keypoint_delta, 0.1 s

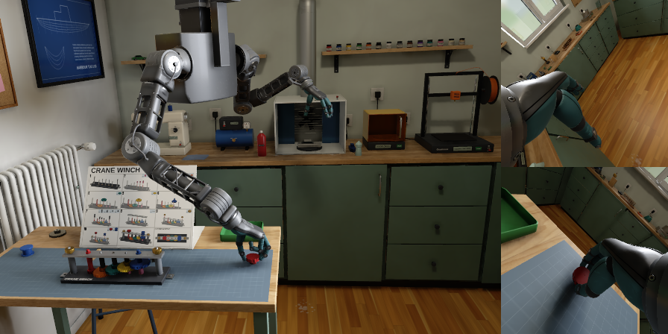R -23 629 1157, -1 100 -1, 99 1 17, 36, tips 15 22 124, 24 73 125, 6 73 125, -10 41 61. L 300 306 1902, 0 100 0, -81 0 58, 96, tips 15 12 123, 21 -106 124, 4 -106 125, -13 -107 122. Base. Camera 660, -1 28 96, 100 5 0

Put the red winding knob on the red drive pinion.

R492481499514501502485500499t501516496i499492498m500493498r500501497 L500500500 B500500500
